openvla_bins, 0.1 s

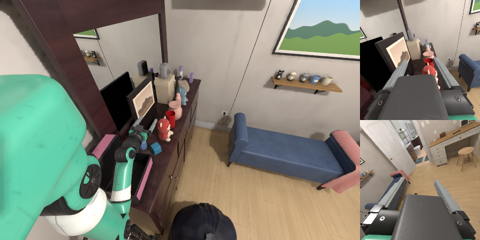R 167 595 183, 96 15 23, -9 96 -26, 80. L -172 -2 728, 19 -58 79, 97 22 -8, 71. Base. Head 86 43. Camera 808, 0 -73 -68

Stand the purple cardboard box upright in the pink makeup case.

128 128 128 128 128 128 255 128 128 128 128 128 128 226 135 147 128 128 128
